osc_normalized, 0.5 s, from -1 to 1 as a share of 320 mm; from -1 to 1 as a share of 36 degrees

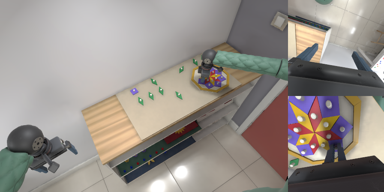R 735 -518 40, 0 1 -100, -71 70 1, 11. L 626 395 324, 0 0 -100, 0 100 0, 110. Base. Camera 264 186 990, 51 -26 -82, -55 -83 -8

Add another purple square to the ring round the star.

[0.001, 0.002, -0.004, -0.016, 0.001, 0.000, 0.59, 0.000, 0.000, 0.000, 0.000, 0.000, 0.000, -1.00, 0.000, 0.000, 0.000]
